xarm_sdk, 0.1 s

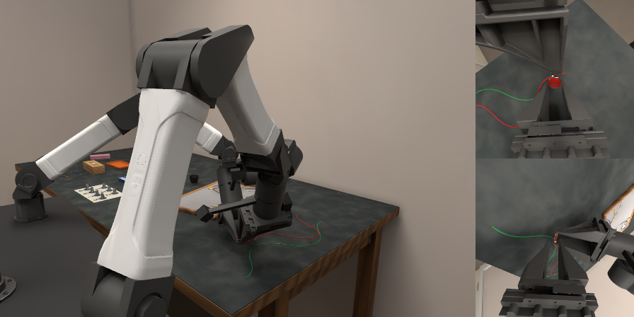R 416 -73 55, 30 47 -83, 27 80 54, 16. L 436 -48 34, -22 -58 -78, -91 41 -5, 24. Camera -28 -618 394, 60 77 -23, 79 -61 1
right.set_servo_cartesian([415.7, -72.9, 55.3, 147.0, 6.4, 157.0])
right.set_gripper_position(181)
left.set_servo_cartesian([436.0, -48.1, 34.1, -176.4, -38.4, -116.5])
left.set_gripper_position(273)

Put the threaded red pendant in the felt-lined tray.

right.set_servo_cartesian([412.7, -73.0, 55.4, 146.9, 7.6, 154.7])
left.set_servo_cartesian([436.0, -48.0, 34.0, -176.3, -38.5, -116.6])
left.set_gripper_position(256)
